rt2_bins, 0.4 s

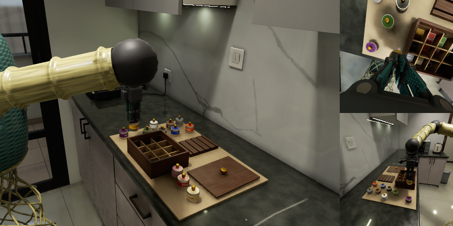R 608 83 163, 1 0 -100, 28 -96 0, 8. Base. Camera 458 -1013 656, 26 88 -39, 96 -27 3

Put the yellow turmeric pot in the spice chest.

0 196 105 128 127 129 128 255 128 128 128
